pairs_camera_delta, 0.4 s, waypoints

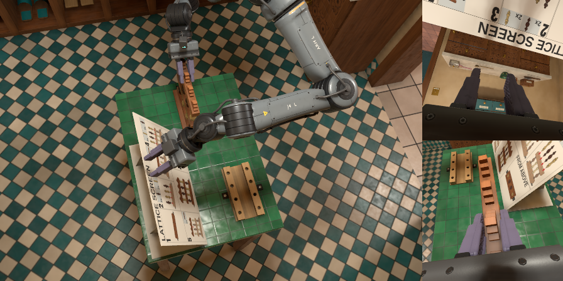R -84 -210 1304, 9 94 34, -95 18 -25, 25. L -159 68 1053, -76 49 43, 38 87 -32, 39. Base. Camera 2156, 8 -38 -92

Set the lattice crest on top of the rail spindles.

R: position x=+0 y=+1 z=+2 rotation rx=-0.3 ry=-0.2 rz=+0.1 grip=+13 | L: position x=+0 y=+0 z=+0 | base forward=+0 left=+0 turn_left=+0.0
